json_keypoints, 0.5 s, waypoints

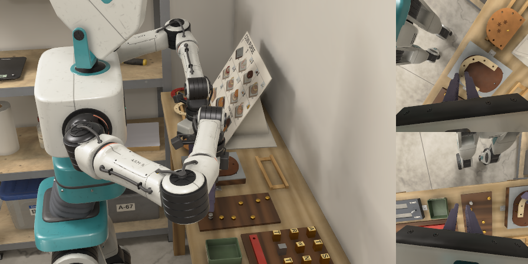R 343 -216 97, 0 0 -100, 30 95 0, 22. L 355 12 64, 0 0 -100, 78 63 0, 17. Base. Camera 102 -1215 957, 17 83 -53, 98 -20 0
{"right": {"points": [342.4, -215.8, 216.8, 336.5, -235.8, 96.8, 349.1, -195.9, 96.8]}, "left": {"points": [354.5, 12.0, 183.9, 369.5, 23.7, 63.9, 340.3, 0.2, 63.8]}, "base": [0.0, 0.0, 0.000]}

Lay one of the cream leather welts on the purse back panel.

{"right": {"points": [342.4, -215.6, 216.6, 336.5, -235.6, 96.6, 349.1, -195.7, 96.6]}, "left": {"points": [354.7, 11.4, 182.0, 363.2, 17.7, 62.0, 347.3, 4.8, 61.9]}, "base": [-0.1, 0.0, 0.000]}
